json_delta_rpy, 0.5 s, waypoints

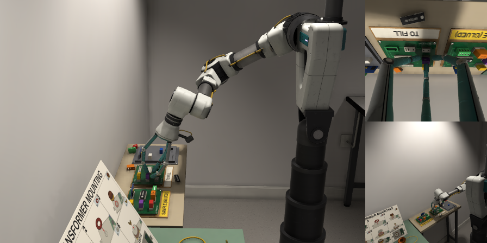R 561 -22 848, 39 1 -92, 44 88 20, 27, tips 0 -25 199, 21 13 199, -9 6 200. Base. Camera 401 1415 1537, 3 -94 -33, -100 -3 0

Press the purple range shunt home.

{"arm": {"position": {"x": -3.1, "y": -0.5, "z": -19.0}, "rotation": {"roll": -0.1, "pitch": 0.9, "yaw": 0.0}, "index": {"index_x": 0.2, "index_y": 0.3, "index_z": 0.1}, "middle": {"middle_x": 0.0, "middle_y": -0.1, "middle_z": 0.0}}, "base": {"forward": 0.0, "left": -0.1, "turn_left": 0.0}}
